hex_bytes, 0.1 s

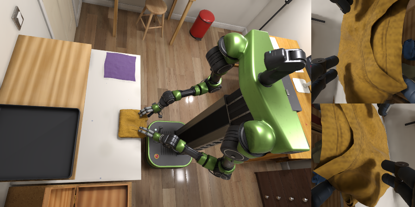R 214 1221 447, -83 33 -45, -37 -93 1, 53, tips 0 -34 145, 12 36 146, -12 36 146. L 218 1224 335, -88 29 38, 33 95 3, 75, tips 0 46 146, 12 -45 147, -12 -47 147. Base. Camera 2041, 23 89 40, 97 -25 0

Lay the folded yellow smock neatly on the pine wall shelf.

8077FD80A8317F881896B80079F81680083A80D80083980D8008008007E57F97F27608007E580080080080080081C800800800800
